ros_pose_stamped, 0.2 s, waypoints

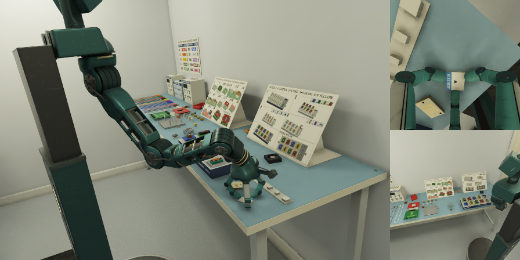R 314 -459 -1, 0 0 -100, -97 22 0, 39, tips 0 -28 137, 25 14 137, -23 13 136. Base. Camera -222 -962 509, 55 77 -32, 79 -61 -11
pose: {position: {x: 0.3136, y: -0.4593, z: -0.0013}, orientation: {x: 0.623, y: -0.782, z: 0.001, w: 0.001}}
gripper: {position: 0.0390}
thumb: {thumb_x: 0.0000, thumb_y: -0.0280, thumb_z: 0.1370}
index: {index_x: 0.0248, index_y: 0.0143, index_z: 0.1371}
middle: {middle_x: -0.0232, middle_y: 0.0134, middle_z: 0.1365}
base: {forward: 0.0000, left: 0.0000, turn_left: 0.000}

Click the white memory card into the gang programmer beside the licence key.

pose: {position: {x: 0.3136, y: -0.4594, z: -0.0026}, orientation: {x: 0.624, y: -0.781, z: 0.000, w: 0.001}}
gripper: {position: 0.0240}
thumb: {thumb_x: 0.0000, thumb_y: -0.0260, thumb_z: 0.1352}
index: {index_x: 0.0197, index_y: 0.0113, index_z: 0.1341}
middle: {middle_x: -0.0196, middle_y: 0.0116, middle_z: 0.1347}
